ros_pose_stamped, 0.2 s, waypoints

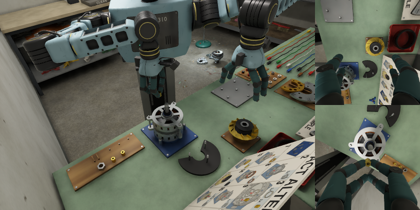R 356 -34 196, 0 0 -100, 87 -49 0, 6, tips 19 -10 129, 19 12 131, -19 5 128, -19 -4 128. L 423 241 220, 0 0 -100, 87 49 0, 108, tips 19 62 132, 19 -62 131, -19 -62 131, -19 63 131. Base. Camera 917 -51 611, -76 3 -65, 11 99 -9
right_pose: {position: {x: 0.3557, y: -0.0338, z: 0.1961}, orientation: {x: 0.864, y: 0.504, z: -0.001, w: 0.002}}
right_gripper: {position: 0.0057}
right_thumb: {thumb_x: 0.0185, thumb_y: -0.0097, thumb_z: 0.1294}
right_index: {index_x: 0.0186, index_y: 0.0122, index_z: 0.1309}
right_middle: {middle_x: -0.0186, middle_y: 0.0051, middle_z: 0.1277}
right_ring: {ring_x: -0.0186, ring_y: -0.0041, ring_z: 0.1276}
left_pose: {position: {x: 0.4229, y: 0.2407, z: 0.2198}, orientation: {x: -0.506, y: -0.863, z: -0.001, w: 0.002}}
left_gripper: {position: 0.1083}
left_thumb: {thumb_x: 0.0188, thumb_y: 0.0620, thumb_z: 0.1315}
left_index: {index_x: 0.0186, index_y: -0.0625, index_z: 0.1314}
left_middle: {middle_x: -0.0186, middle_y: -0.0623, middle_z: 0.1311}
left_ring: {ring_x: -0.0186, ring_y: 0.0625, ring_z: 0.1311}
base: {forward: 0.0000, left: 0.0000, turn_left: 0.000}

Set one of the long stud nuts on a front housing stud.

right_pose: {position: {x: 0.3264, y: 0.0122, z: 0.1847}, orientation: {x: 0.819, y: 0.574, z: -0.003, w: -0.002}}
right_gripper: {position: 0.0000}
right_thumb: {thumb_x: 0.0185, thumb_y: 0.0173, thumb_z: 0.1124}
right_index: {index_x: 0.0186, index_y: -0.0317, index_z: 0.0949}
right_middle: {middle_x: -0.0186, middle_y: -0.0297, middle_z: 0.0987}
right_ring: {ring_x: -0.0186, ring_y: 0.0300, ring_z: 0.0985}
left_pose: {position: {x: 0.4228, y: 0.2410, z: 0.2198}, orientation: {x: -0.506, y: -0.863, z: -0.001, w: 0.002}}
left_gripper: {position: 0.1089}
left_thumb: {thumb_x: 0.0188, thumb_y: 0.0623, thumb_z: 0.1314}
left_index: {index_x: 0.0186, index_y: -0.0629, index_z: 0.1312}
left_middle: {middle_x: -0.0186, middle_y: -0.0628, middle_z: 0.1318}
left_ring: {ring_x: -0.0186, ring_y: 0.0629, ring_z: 0.1315}
base: {forward: 0.0001, left: -0.0002, turn_left: 0.000}
